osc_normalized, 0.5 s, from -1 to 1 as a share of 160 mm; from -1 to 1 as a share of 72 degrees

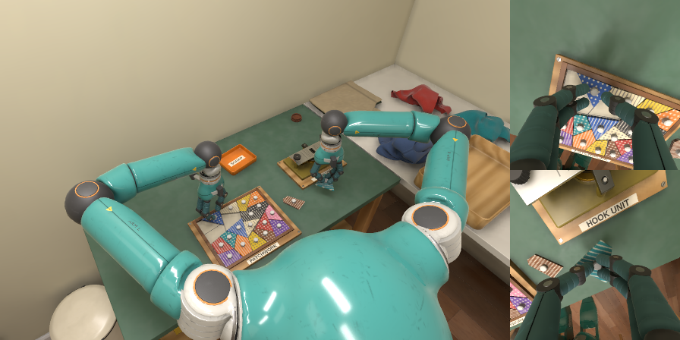R 459 -211 74, -1 -5 -100, -13 -99 5, 3, tips 0 -10 144, 12 9 146, -12 10 146. L 461 166 52, -3 4 -100, 55 -83 -5, 16, tips 0 18 146, 12 -16 147, -12 -16 147. Base. Camera -152 219 882, 65 -20 -73, -30 -95 -1

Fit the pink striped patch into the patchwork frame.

[-0.018, 0.453, 0.085, 0.000, 0.003, -0.141, 1.00, 0.000, 0.000, 0.000, 0.000, 0.000, 0.000, 0.000, 0.000, 0.000, 0.257, 0.533, 0.088, 0.006, 0.000, 0.617, 0.73, 0.000, 0.000, 0.000, 0.000, 0.000, 0.000, 0.000, 0.000, 0.000, 0.000, 0.000, 0.000]
